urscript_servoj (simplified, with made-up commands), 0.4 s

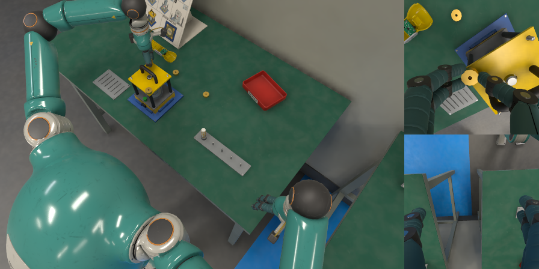R joints 115 127 -55 119 122 -108 -61, 322 -427 203, 1 1 -100, 0 100 1, 126, tips 0 -75 146, 12 74 147, -12 74 147. L joints 138 81 -86 101 -69 96 -78, 511 254 152, 0 0 -100, -62 -79 0, 15, tips 0 16 144, 12 -16 146, -12 -16 145. Torso joints 321. Base. Camera 98 -376 968, 33 31 -89, 65 -76 -2
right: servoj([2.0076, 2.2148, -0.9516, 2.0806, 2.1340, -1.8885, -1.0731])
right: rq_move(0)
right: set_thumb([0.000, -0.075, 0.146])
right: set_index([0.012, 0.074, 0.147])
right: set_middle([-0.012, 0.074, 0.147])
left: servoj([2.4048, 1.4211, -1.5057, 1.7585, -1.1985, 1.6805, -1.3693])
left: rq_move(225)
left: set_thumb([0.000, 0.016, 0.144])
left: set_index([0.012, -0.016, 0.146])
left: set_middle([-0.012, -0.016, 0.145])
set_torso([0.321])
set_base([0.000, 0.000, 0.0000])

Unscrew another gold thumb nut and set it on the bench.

right: servoj([2.0063, 2.2165, -0.9553, 2.0830, 2.1328, -1.8846, -1.0744])
left: servoj([2.4503, 1.4153, -1.5720, 1.7477, -1.1782, 1.6567, -0.5425])
left: rq_move(255)
left: set_thumb([0.000, 0.002, 0.139])
left: set_index([0.012, -0.004, 0.142])
left: set_middle([-0.012, -0.005, 0.143])
set_torso([0.322])
